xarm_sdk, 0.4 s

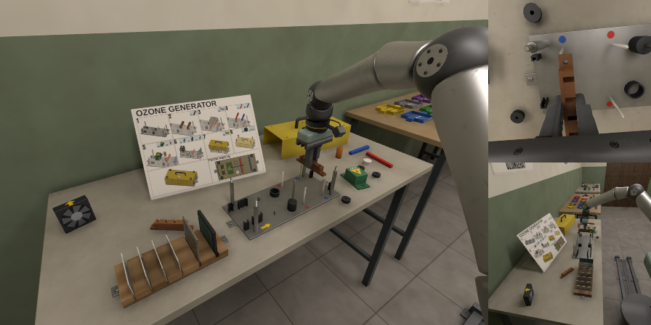R 606 -274 102, 1 0 -100, 1 100 0, 15. Base. Camera 137 275 511, 73 -46 -51, -53 -84 -1
arm.set_servo_cartesian([606.4, -273.7, 102.5, 179.9, 0.3, 179.5])
arm.set_gripper_position(116)
base.move(0.0, 0.0, 0.0)

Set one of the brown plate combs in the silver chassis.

arm.set_servo_cartesian([599.5, -279.7, 95.8, 179.9, 0.3, 179.5])
arm.set_gripper_position(8)
base.move(0.0, 0.2, 0.0)
